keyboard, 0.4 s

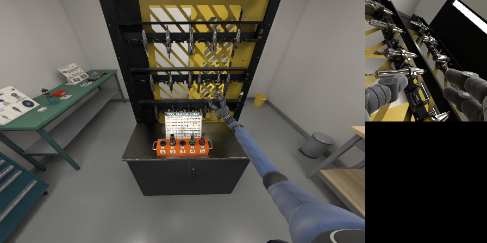R 239 452 884, -62 -71 35, 50 -69 -53, 55, tips 0 -40 177, 15 38 178, -15 38 178. Base. Camera 847, 0 62 78, 100 0 0

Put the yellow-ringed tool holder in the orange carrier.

> d8 r23 w12 i1 e16 j5
